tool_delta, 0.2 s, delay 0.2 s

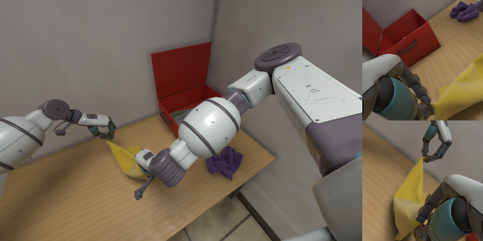R -143 586 275, -6 100 6, -64 -9 76, 0, tips 21 52 151, 31 69 154, 6 66 153. L -385 578 460, 2 100 1, -85 2 -52, 0, tips 23 -51 152, 31 -69 154, 6 -64 152. Base. Head -12 45. Camera 1545, 0 71 71, 100 0 0

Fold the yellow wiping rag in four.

R527502525501500495500t503522491i498483493m500495498 L506548534500501499500t501477490i498517493m500504498
